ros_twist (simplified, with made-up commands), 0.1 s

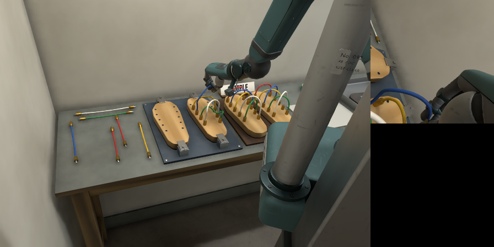R 416 387 118, 37 12 -92, 45 85 29, 0, tips 16 38 125, 21 54 124, 5 53 123. Base. Camera -436 279 612, 77 18 -61, 27 -96 6

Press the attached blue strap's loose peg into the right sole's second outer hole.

twist: {linear: {x: 0.016, y: -0.006, z: -0.080}, angular: {x: 0.36, y: 0.39, z: -0.46}}
gripper: {position: 0.000}
thumb: {thumb_x: 0.000, thumb_y: 0.000, thumb_z: 0.000}
index: {index_x: 0.000, index_y: 0.000, index_z: 0.000}
middle: {middle_x: -0.001, middle_y: -0.018, middle_z: -0.007}
cmd_vel: {linear: {x: 0.000, y: 0.000}, angular: {z: 0.00}}
